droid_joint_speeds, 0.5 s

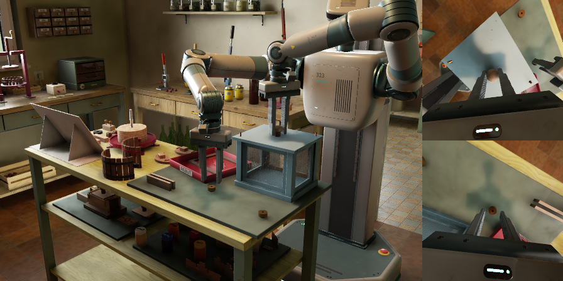R joints 100 28 -109 86 -80 76 -141, 675 -161 61, -1 0 -100, 28 -96 0, 44. L joints 125 12 -111 107 120 -70 146, 498 -20 210, 0 0 -100, 89 -46 0, 32. Torso joints 539. Base. Camera 1662 681 611, -72 -62 -31, -65 76 -1

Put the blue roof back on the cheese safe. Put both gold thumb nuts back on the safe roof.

[0.00, 0.00, 0.00, 0.00, 0.00, 0.00, 0.00, 0.66, -0.01, 0.00, 0.00, 0.00, 0.00, 0.00, 0.00, 0.63, 0.000, 0.000, 0.000, 0.000]
